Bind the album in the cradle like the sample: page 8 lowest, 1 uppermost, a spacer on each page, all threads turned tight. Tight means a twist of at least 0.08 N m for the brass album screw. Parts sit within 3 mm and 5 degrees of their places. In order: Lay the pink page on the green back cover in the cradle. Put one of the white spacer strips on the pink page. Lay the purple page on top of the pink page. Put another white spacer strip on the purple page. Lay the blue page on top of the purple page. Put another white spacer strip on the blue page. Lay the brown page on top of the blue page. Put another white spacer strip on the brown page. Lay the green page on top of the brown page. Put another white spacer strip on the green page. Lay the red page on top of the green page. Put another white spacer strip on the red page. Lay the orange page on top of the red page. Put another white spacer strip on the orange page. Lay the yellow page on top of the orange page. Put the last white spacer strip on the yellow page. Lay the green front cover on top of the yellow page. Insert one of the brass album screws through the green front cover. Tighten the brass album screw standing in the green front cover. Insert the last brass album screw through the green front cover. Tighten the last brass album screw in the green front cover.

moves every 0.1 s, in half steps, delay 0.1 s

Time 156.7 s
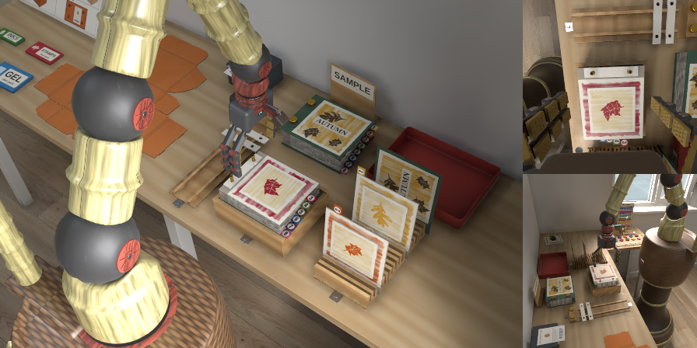C549 R474776502490599507562501578120e453619453

R558430445508502515460
R559438440508500515460
R562448440510500516460
R568460437508500518460
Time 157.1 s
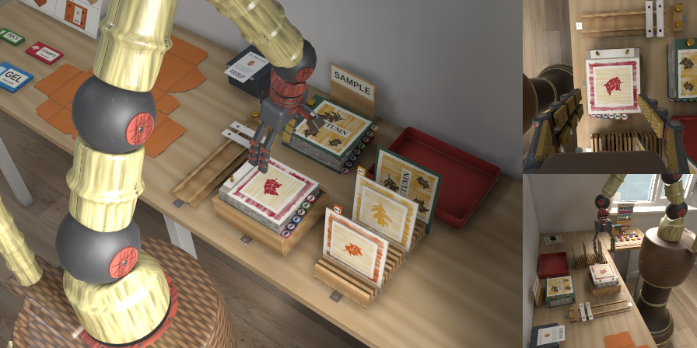C549 R487762491479597514563502578084e458612437

R572472435507500516460
R574484432508502515460
R573492428510502516460
R574496426510500516461
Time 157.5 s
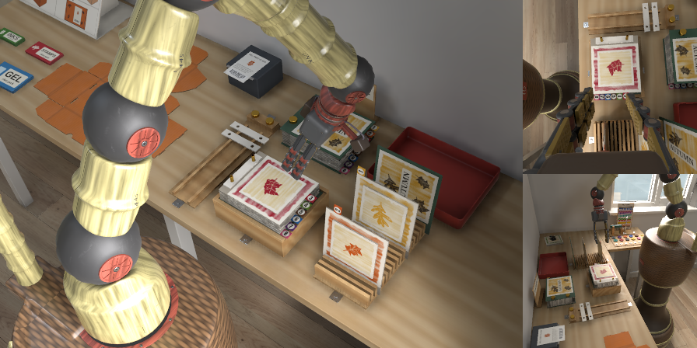C549 R503757477467592522563504578048e468612427

R574500426508500515500
R575502428508500515500
R573502428508500515500
R571502429508502515500
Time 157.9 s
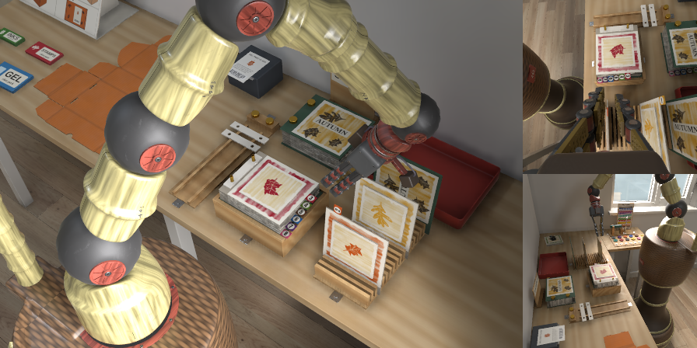C549 R519757461456585529562506578014e483619419

R570502431508502515500
R565508437508500515500
R558518445508500512500
R550534454507500511500
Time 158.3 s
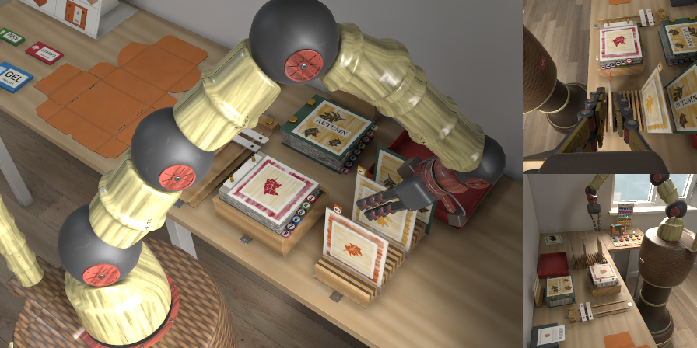C549 R535759447446577535562508578013e499629410

R545544460505500510500
R540550466505500507500
R533548471503502505500
R517530483
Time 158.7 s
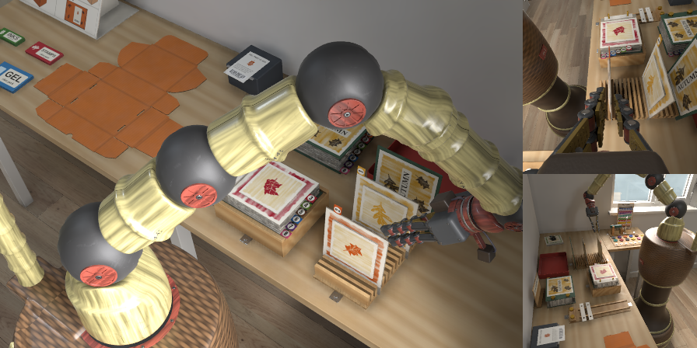C549 R546769438441571539562509578013e512644405

R502508494500500500500
hold
hold
hold
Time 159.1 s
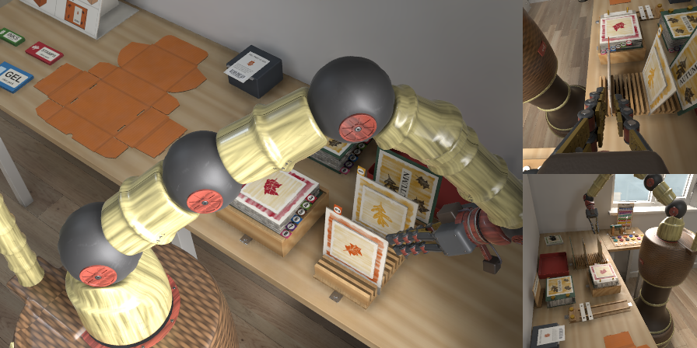C549 R547772437440570539562509578013e515648403

hold
R484514510
R467532520
R458540524
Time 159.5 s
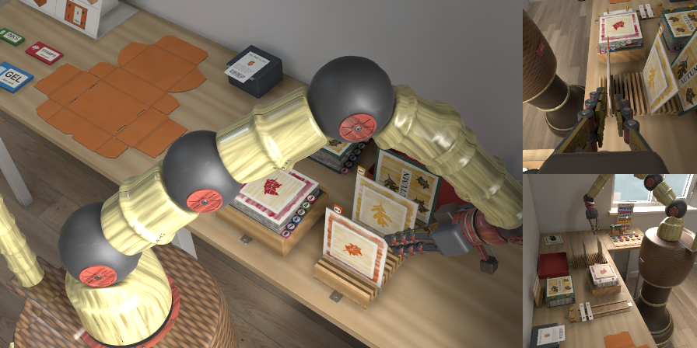C549 R545774438440570539562509578013e515649404

R462534523
R477518512
R490504502
hold
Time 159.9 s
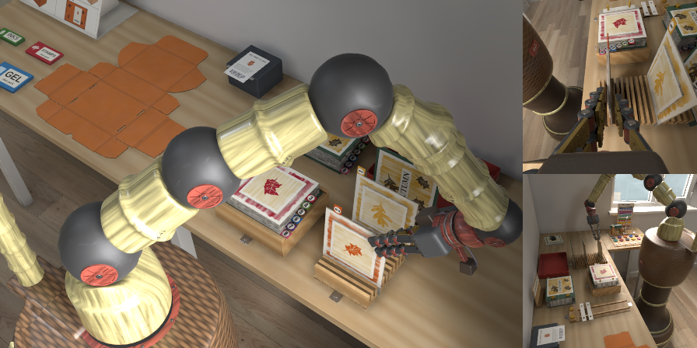C549 R539781442440570539562509578013e516650407

R498496499501500498486
hold
hold
hold
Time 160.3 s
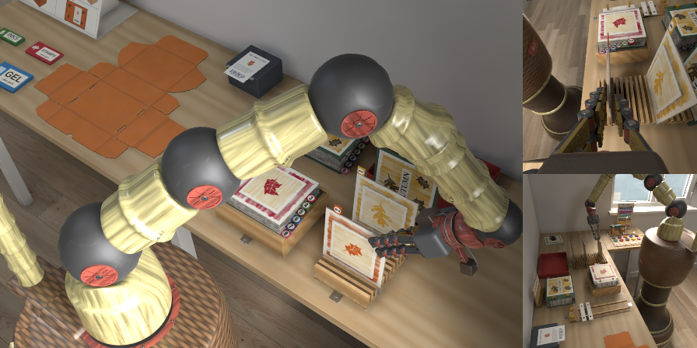C549 R540781442441570539562508578013e516650407

hold
hold
hold
hold
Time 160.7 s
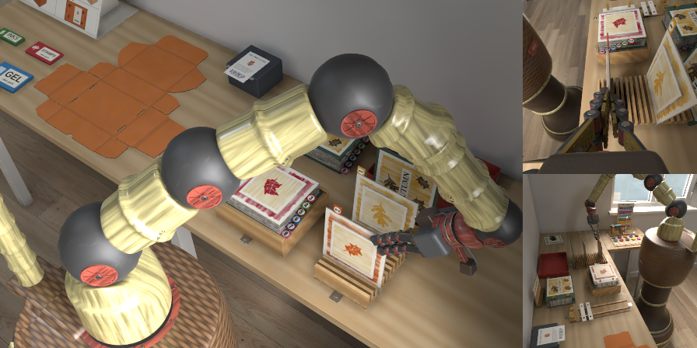C549 R540781442441570539562508578002e516650407

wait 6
R494496500
hold
hold
hold
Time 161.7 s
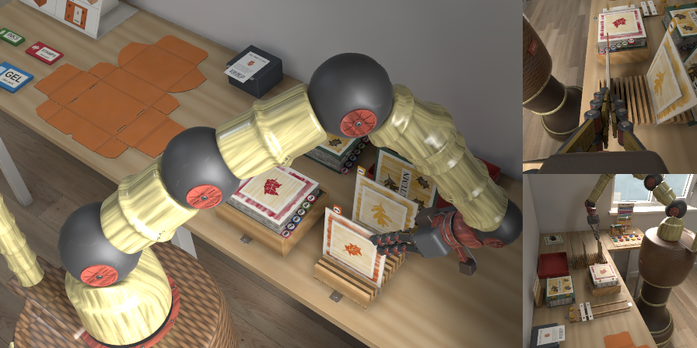C549 R539781442441571539562508578001e515650407

R497476503
R496452505500500503500
R494428510506500508500
R487412515511502515500
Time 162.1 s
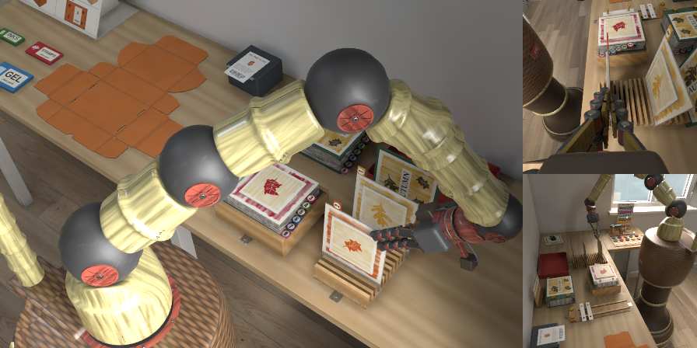C549 R539776442441570539562509578001e514647407

R487400518516502519500
R486394520517502520500
R486392522516502521500
R483392523516502521500
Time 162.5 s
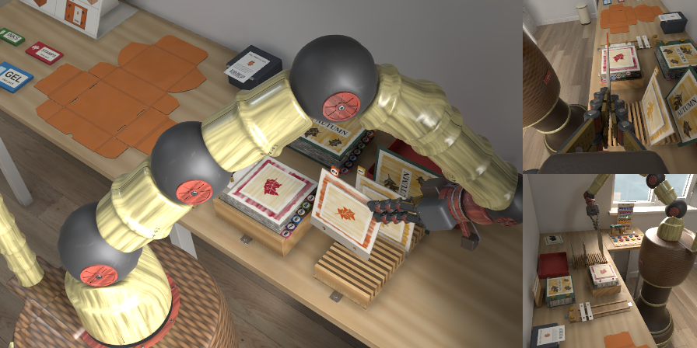C549 R537756446434559546562508578001e510641406

R482402521516504521500
R480416520513506522500
R472442521506510524500
R461468521501514527500
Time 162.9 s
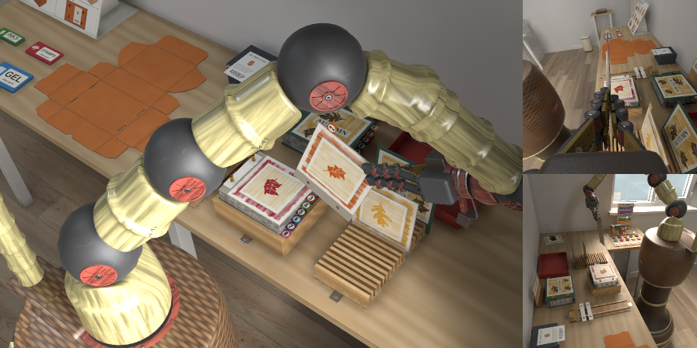C549 R534736451427543554563510577001e506636405

R451492524497518529500
R446504523492522530500
R445510521490522531500
R445512521491522529500
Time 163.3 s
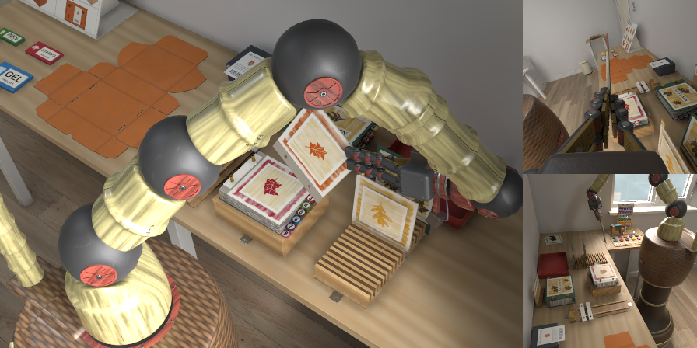C549 R525733456428529562569525568001e504635405

R446512523491520529500
R448514521491520529500
R449518522491522529500
R448520521491522529500
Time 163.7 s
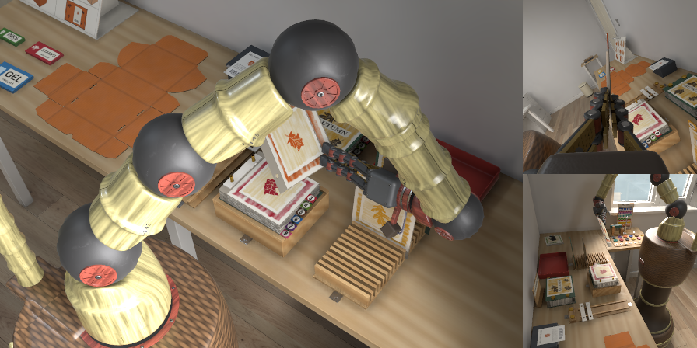C549 R513736461433518572571546554001e504636405

R451522521488522529500
R453524518488522529500
R457528516489520528500
R461532514492520528500
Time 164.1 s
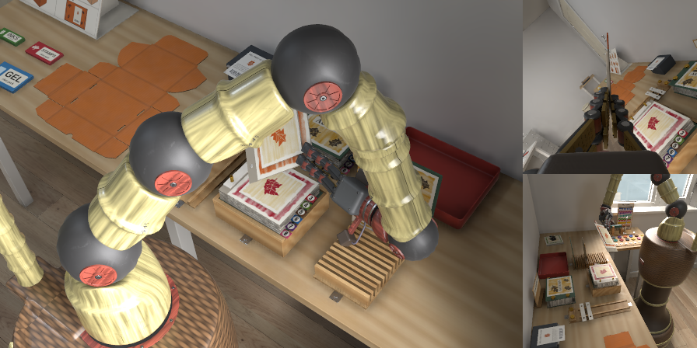C549 R503742466443510581566565538001e505638405

R464536514489520528500
R467540514489520528500
R470544511491520526500
R472546511491520526500
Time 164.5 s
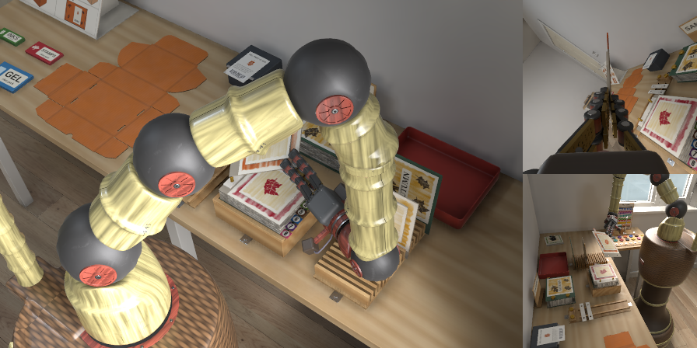C549 R496750469454506589555580523001e509644406

R477548509492520525500
R478552507492518525500
R482558506491520526500
R484562507489520528500
